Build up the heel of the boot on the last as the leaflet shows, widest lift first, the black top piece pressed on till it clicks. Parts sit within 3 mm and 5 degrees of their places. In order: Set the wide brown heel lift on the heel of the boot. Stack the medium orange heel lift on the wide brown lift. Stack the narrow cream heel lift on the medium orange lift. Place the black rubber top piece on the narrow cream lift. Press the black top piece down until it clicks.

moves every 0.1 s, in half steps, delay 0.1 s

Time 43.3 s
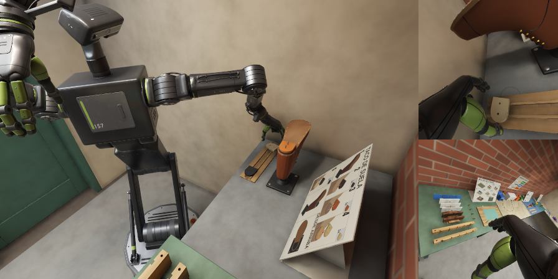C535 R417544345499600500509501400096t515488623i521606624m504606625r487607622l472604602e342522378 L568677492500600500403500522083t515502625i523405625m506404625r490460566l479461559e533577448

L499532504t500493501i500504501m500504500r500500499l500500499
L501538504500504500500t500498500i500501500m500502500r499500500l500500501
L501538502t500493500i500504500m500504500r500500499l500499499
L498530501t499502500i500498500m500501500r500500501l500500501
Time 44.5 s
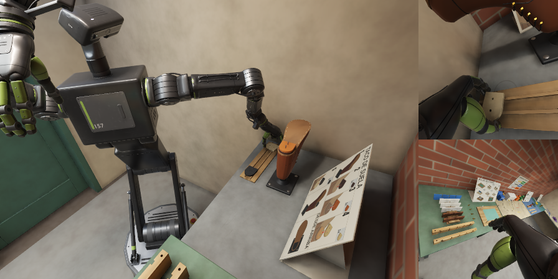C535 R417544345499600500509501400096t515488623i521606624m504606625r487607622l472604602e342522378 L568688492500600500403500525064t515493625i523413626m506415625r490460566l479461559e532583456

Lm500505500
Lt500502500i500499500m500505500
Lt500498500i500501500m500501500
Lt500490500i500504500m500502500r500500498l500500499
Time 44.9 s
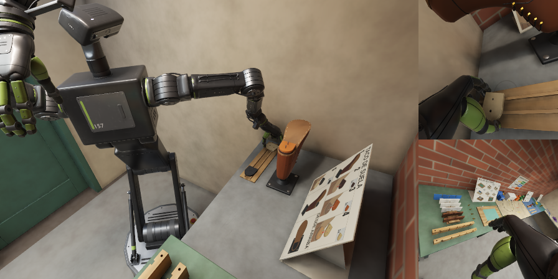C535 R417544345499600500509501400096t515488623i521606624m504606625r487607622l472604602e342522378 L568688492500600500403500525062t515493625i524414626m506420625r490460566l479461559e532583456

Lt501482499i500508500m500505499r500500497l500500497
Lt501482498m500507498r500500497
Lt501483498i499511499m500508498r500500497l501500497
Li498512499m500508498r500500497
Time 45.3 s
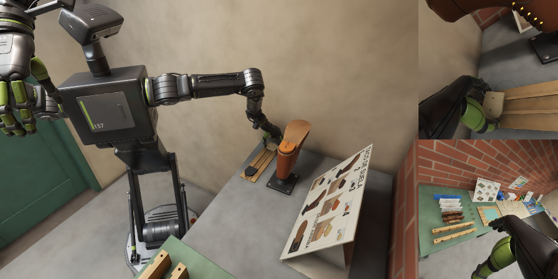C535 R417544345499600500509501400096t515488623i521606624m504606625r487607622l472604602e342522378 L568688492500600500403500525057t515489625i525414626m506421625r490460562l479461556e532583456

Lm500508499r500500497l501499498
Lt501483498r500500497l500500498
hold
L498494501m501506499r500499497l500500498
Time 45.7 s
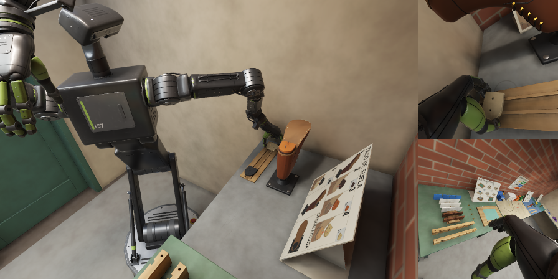C535 R417544345499600500509501400096t515488623i521606624m504606625r487607622l472604602e342522378 L568688492500600500403500525056t515490625i524415625m506422625r490460559l479461554e532583456

L498476501
L498452499500498500500
L497424497500488500500r499499499l500499499
L495404495500476500500e505460424
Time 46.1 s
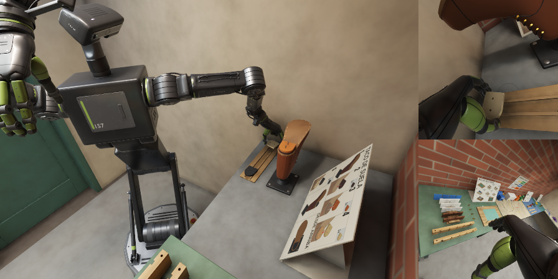C535 R417544345499600500509500400096t515488623i521606624m504606625r487607622l472604602e342522378 L568679492500600500402500521056t516490625i524415625m506421625r490459557l479460552e533578449

L494396491498466501500
L492398486499462502500r500498499l500499499
L493398481501460502500
L492404479501460502500
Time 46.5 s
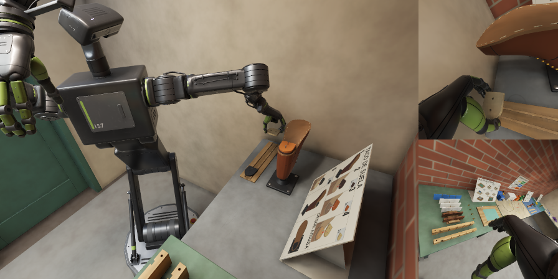C535 R417544345499600500509501400096t515488623i521606624m504606625r487607622l472604602e342522378 L568656489500600500400500494056t516490625i524415625m506422625r490457556l478459551e531568429

L491416473499460502500
L490426470499462502500
L489436468500464500500
L489444466500464500500
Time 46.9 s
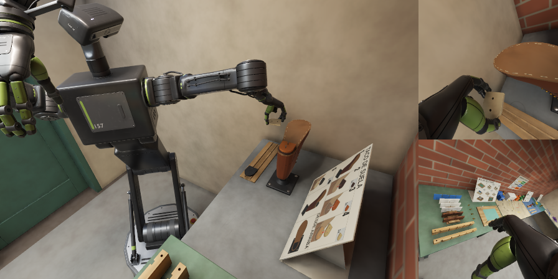C535 R417544345499600501509501400096t515488623i521606624m504606625r487607622l472604602e342522378 L566640482500600500406500465056t516490625i524415625m506421625r490457556l478459551e524559412

L488452462501466502500
L488458464501468502500
L489466468501472502500
L488476472499476502500
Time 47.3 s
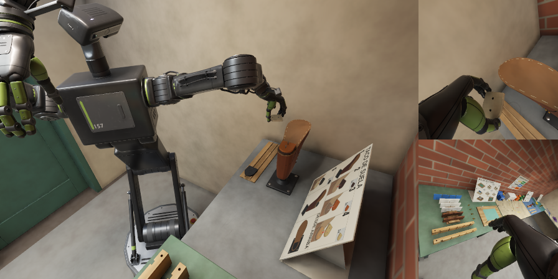C535 R417544344499600501509501400096t515488623i521606624m504606625r487607622l472604602e342522378 L564631474500600500417500444056t516490625i524415625m506421625r490457556l478459551e514551400

L491482473498480501500
L491486473500482500500
L491486473501482502500
L491486475501482502500
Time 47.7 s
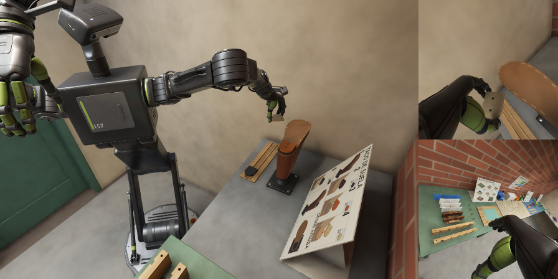C535 R417544345499600501509501400096t515488623i521606624m504606625r487607622l472604602e342522378 L562628467500600500428500431056t516490625i524415625m506421625r490457556l478459551e507547395

L492488477500482500500
L490492480500484500500
L491494482501484502500e482504480
L491496482501484502500
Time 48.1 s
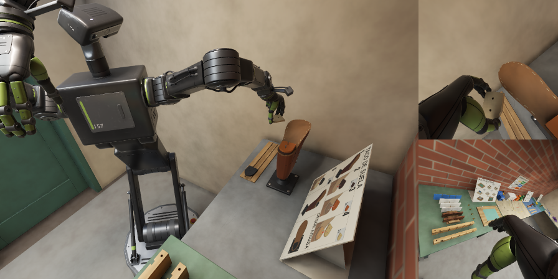C535 R417544344499600501509501400096t515488623i521606624m504606625r487607622l472604602e342522378 L561627462500600500436500423056t516490625i524415625m506421625r490457556l478459551e502546390

L493494481498486501500
L493494481498486501500
L493494483500486500500
L493496481500484500500
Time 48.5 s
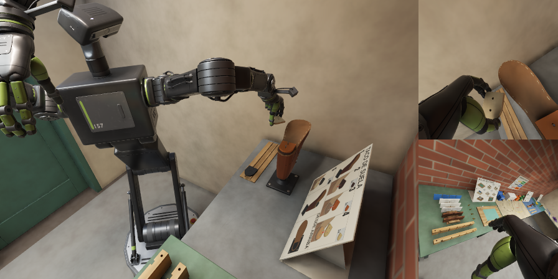C535 R417544344499600501509501400096t515488623i521606624m504606625r487607622l472604602e342522378 L560626458500600500444500417056t516490625i524415625m506421625r490457556l478459551e498551384

L489498476500480500500
L488498472501476502500
L490498470501476502500
L490498470500474500500
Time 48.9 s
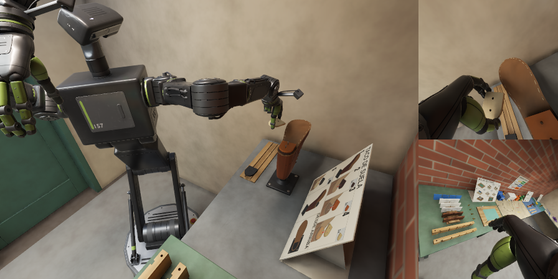C535 R417544344499600501509501400096t515488623i521606624m504606625r487607622l472604602e342522378 L559626451500600500458500409056t516490625i524415625m506421625r490457556l478459551e493561378

L489500468498472501500
L489500466498470501500
L488500464500470500500
L488502462500468500500
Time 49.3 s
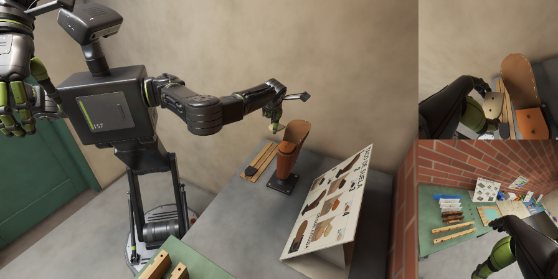C535 R417544345499600501509501400096t515488623i521606624m504606625r487607622l472604602e342522378 L557626443500600500479500402056t516490625i524415625m506421625r490457556l478459551e489570374

L488504462501468502500i497512499e490526492
L489504466501468502500e495516497
L491504473500474500500
L491502484500482500500
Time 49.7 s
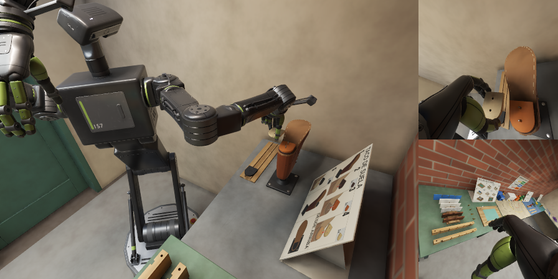C535 R417544344499600501509501400096t515488623i521606624m504606625r487607622l472604602e343523378 L555628435500600501501501400057t516490624i524415625m506422625r490457556l478459551e487575372

L496496493
L498498499498498501500
hold
hold
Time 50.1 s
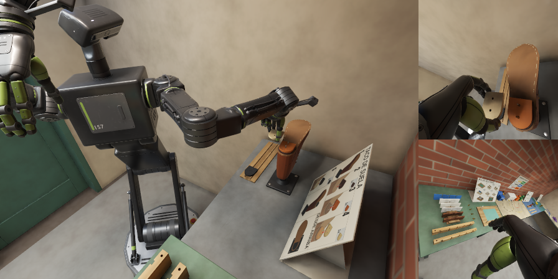C535 R417544345499600501509501400096t515488623i521606624m504606625r487607622l472604602e343523379 L555628434500600500505500400057t516490624i524415625m506422625r490457556l478459551e487575372

L516502490
L536506478
L545510474500502500500
L541514477
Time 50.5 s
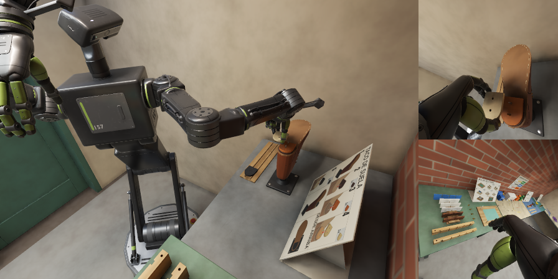C535 R417544344499600501509501400096t515488623i521606624m504606625r487607622l472604602e343523379 L561630430500600500505500400057t516490624i524415625m506422625r490457556l478459551e491577374

L525516485
L507516496
L498510501
hold
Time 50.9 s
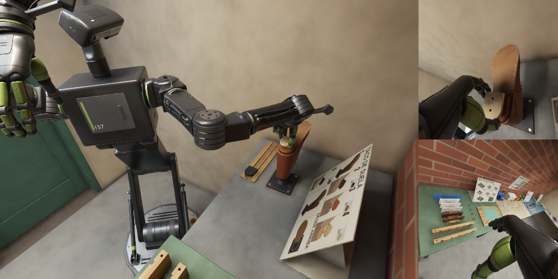C535 R417544344499600501509501400096t515488623i521606624m504606625r487607622l472604602e343523379 L565634428500600500504500400057t516490624i524415625m506422625r490457556l478459551e493580375

hold
hold
hold
L498502501
L498506501
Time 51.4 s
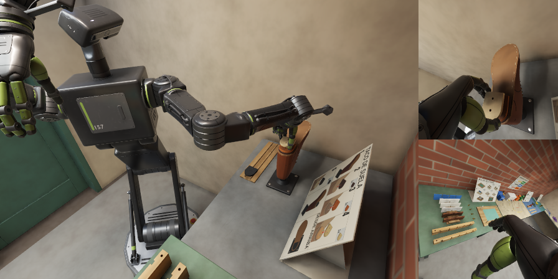C535 R417544344499600501509501400096t515488623i521606624m504606625r487607622l472604602e343523379 L565634428500600500504500400057t516490624i524415625m506422625r490457556l478459551e493580375

L498508501e502498501
L497508503e502498501
L497508503
L497508503
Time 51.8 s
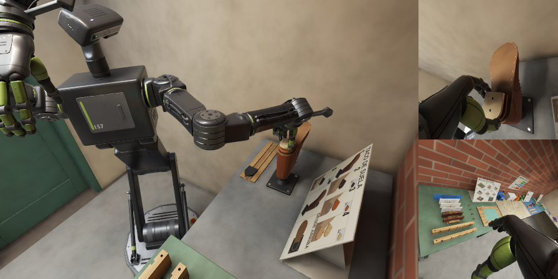C535 R417544345499600501509501400096t515488623i521606624m504606625r487607622l472604602e342522378 L565636428500600500504500400057t516490624i524415625m506422625r490457556l478459551e493580375

L499508502
L499508502
L496508501
L499498502
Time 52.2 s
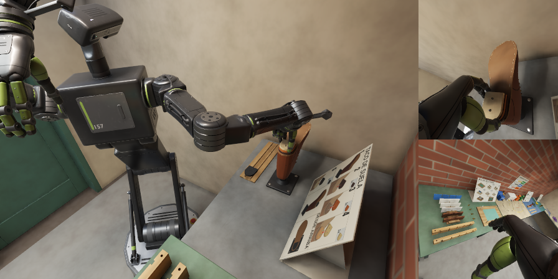C535 R417544344499600501509501400096t515488623i521606624m504606625r487607622l472604602e342522378 L565638428500600500504500400057t515490624i524415625m506422625r490457556l478459551e493582375

L499496502
hold
hold
L496498501
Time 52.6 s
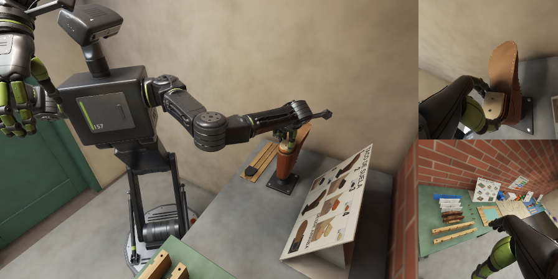C535 R417544344499600501509501400096t515488623i521606624m504606625r487607622l472604602e343522378 L565638428500600500504500400057t516490624i523415625m506422625r490457556l478459551e493581375

hold
Lt500485499i498509500m501505499
Lt500494500i499503500m501502500
Lt500501500i500499500m500499500
Lt500503500i500497500m500497500
Lt500505500i500495500m500495500
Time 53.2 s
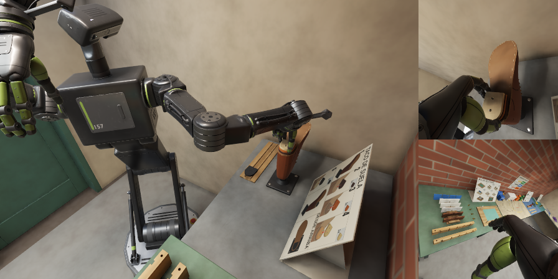C535 R417544344499600501509501400096t515488623i521606624m504606625r487607622l472604602e343522378 L565638428500600500504500400061t516492624i524413625m506420625r490457556l478459551e493581375

Lt500505500i500495500m500490500r500501502l500501501
Lt500502500i500498500r500502506l501502505
Li500502500m500496500r500501504l500501504
L497494503t500502500i500499500m501496500r500503504l501501506
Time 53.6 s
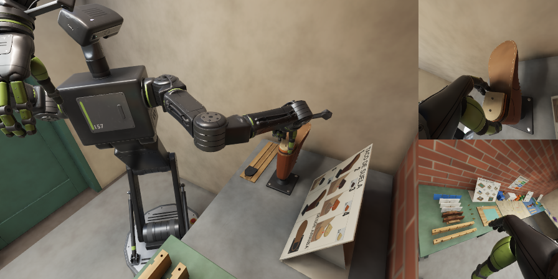C535 R417544344499600501509501400096t515488623i521606624m504606625r487607622l472604602e342522378 L565638428500600500504500400070t515496625i524410625m506411625r490459560l478460554e493581375

L497478503r500502504
L493458504500502500500i500498500m500498500l501501504
L471446516500506500500l500500502
L446444531500512500500r500499502e464462483
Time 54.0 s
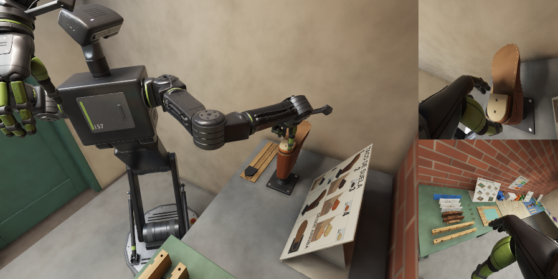C535 R417544344499600501509501400096t515488623i521606624m504606625r487607622l472604602e342522378 L562631429500600500502500400075t516498625i524408625m506408625r490461564l479461559e491578374

L428464542500516500500e451466478
L423492545500518500500e451482480
L426520542500520500500e457492485
L430540541500522500500e458496484
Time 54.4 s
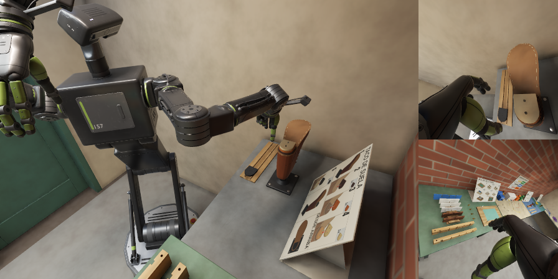C535 R416544344499600501509501400096t515488623i521606624m504606625r487607622l472604602e343522378 L547628438500600499489499401075t515498625i524408625m506408625r490460566l479461560e480572370

L439556535500524500500e468498488
L450564530502524499500e484496496
L461566523500524500500e498502501
L471558516499522498500e505506503
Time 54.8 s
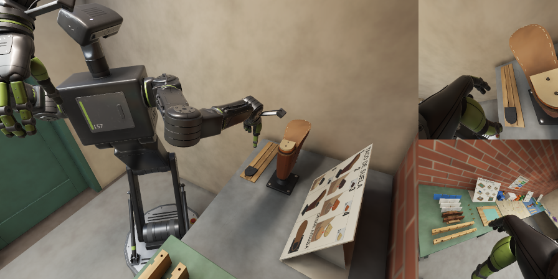C535 R417544344499600501509501400096t515488623i521606624m504606625r487607622l472604602e343522378 L536642444500600499471499404075t515498625i524408625m506408625r490460566l479461560e477571369

L478552512500520500500e509506502
L484548509500518500500e511514503
L488546507500516500500e506526498
L489544507500516500500e501540498
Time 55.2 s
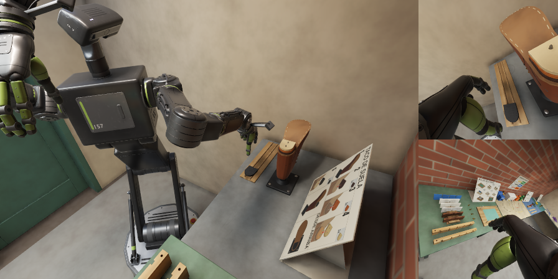C535 R417544345499600501509501400096t515488623i521606624m504606625r487607622l472604602e343522378 L533654446500600500458500409075t515498625i524408625m506408625r490460566l479461560e479574369

Re502504499 L491544505499516498500e495552497
L493542504499518498500
L493542504500518500500
L493544504500518500500
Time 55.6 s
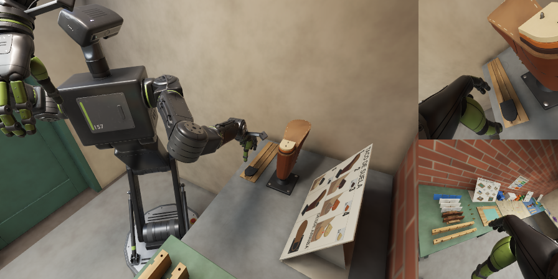C535 R417544345499600501509501400096t515488623i521606624m504606625r487607622l472604602e343523378 L532664446499600500446500416075t515498625i524408625m506408625r490460566l479461560e476588369

L495548503499520498500
L497554503499522498500
L497544503500514500500
L497530503498506501500
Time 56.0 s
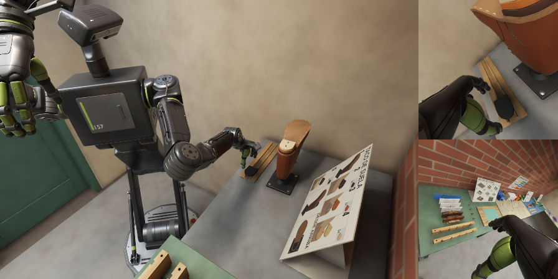C535 R417544344499600501509501400096t515488623i521606624m504606625r487607622l472604602e343523378 L531674447500600500435500424075t515498625i524408625m506408625r490460566l479461560e470604371

L498514501
L499502502
L498498501
hold
L498500501
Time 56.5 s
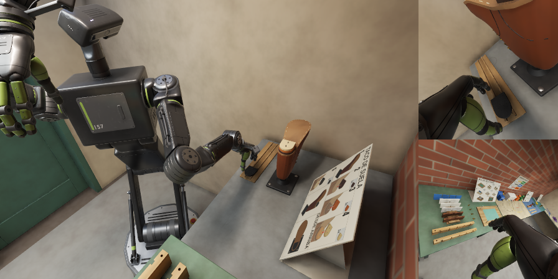C535 R417544344499600501509501400096t515488623i521606624m504606625r487607622l472604602e343523378 L531677447500600500435499424075t515498625i524408625m506408625r490460566l479461560e470606372

L506510498t500495500i500502500m500503500
L514524496t500499500m500501500
L512534497502502499500t500494500i500504500m500503500l500500499
L504540499t499500500i500501500m501500500l501500500
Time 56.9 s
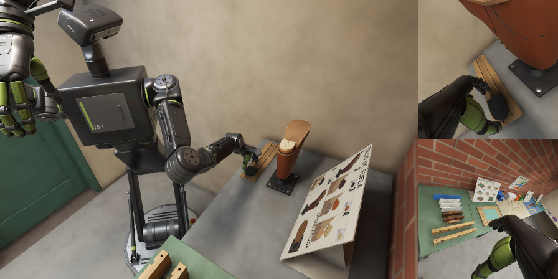C535 R417544345499600501509501400096t515488623i521606624m504606625r487607622l472604602e343523378 L533682446500600500434500425070t516495625i524411625m506410625r490460566l478461559e471608373

L498532501t500495500i500502500m500503500
L496520501t500501500i500499500m500501500
L499508502
L498502501m500499500
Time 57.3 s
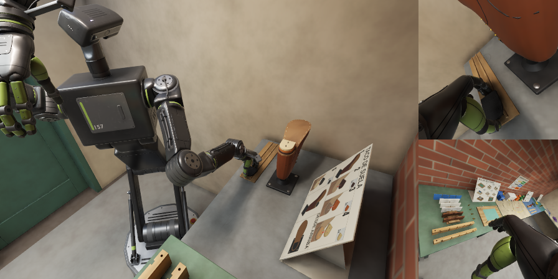C535 R417544344499600501509501400096t515488623i521606624m504606625r487607622l472604602e343523378 L534687446500600501434501425067t515494625i524411625m506413625r490460566l479461560e470612374

hold
Lt500496500i500505500m500504501
Lm500505501
Lt500496500i500505500
Lt500496500i500505500m500505500
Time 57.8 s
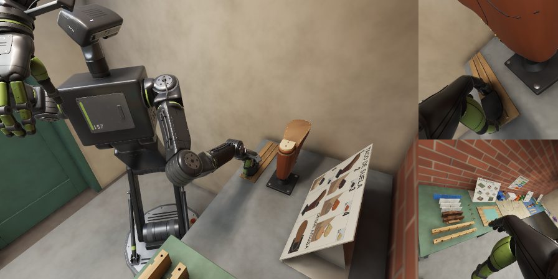C535 R417544345499600501509501400096t515488623i521606624m504606625r487607622l472604602e343523378 L534687446500600501434501425062t515491625i524415625m506414625r490460566l479461560e470612374

Lt500496500i500505500m500505500
Lt500501500i500501500m500505500
Lm500505500
Li500499500
Lm500505500
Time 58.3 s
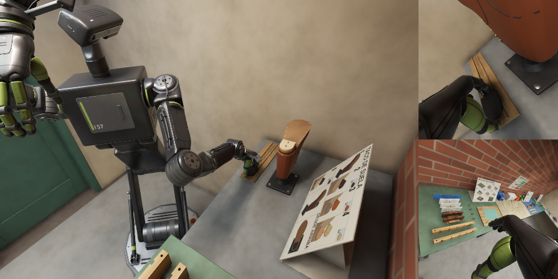C535 R417544345499600501509501400096t515488623i521606624m504606625r487607622l472604602e343523378 L534687446500600501434501425059t515491625i524418625m506418625r490460566l479461560e470612374

Lt500496500i500502500m500501500
Lt500489499i499506499m500504499r500500498l500500498
Lt501483498i499509499m500507498r500500497
Lt501483498m500509498r500500497l500500497
Lt501483498i500510499m500511499r500500497
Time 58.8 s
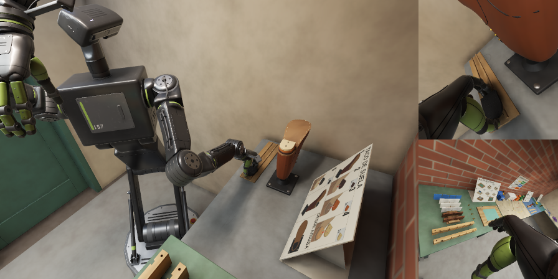C535 R417544344499600501509501400096t515488623i521606624m504606625r487607622l472604602e343523378 L534687446500600501434501425054t515488624i523419625m506419624r490460564l479461558e470612374

Li500511499r500500497l501499498
Lr500500497l501499498
Lt501483498i499509499r500500497l500499498
L498498499
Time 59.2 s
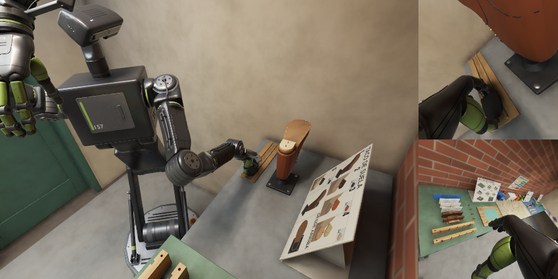C535 R417544345499600501509501400096t515488623i521606624m504606625r487607622l472604602e343523378 L534687446500600501434501425052t515488624i524421625m507420625r490460560l479460555e470612374

L498480499r500499497l500500498
L498456501
L501426502498498499500l500499498
L502402501498496501500
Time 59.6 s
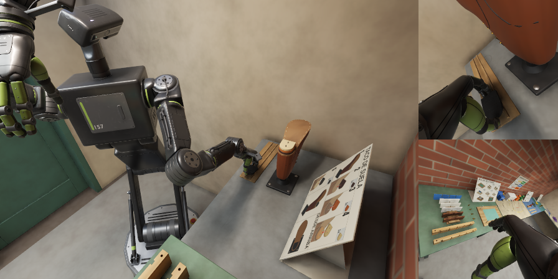C535 R417544344499600501509501400096t515488623i521606624m504606625r487607622l472604602e343523378 L534681446500600500434500425052t515488624i524421625m507420625r491459557l479460552e471606372

L506392500500496500500m499509498r499499499l500499499
L508392500500496500500
L512398499500496500500
L516402498500496500500r500498499
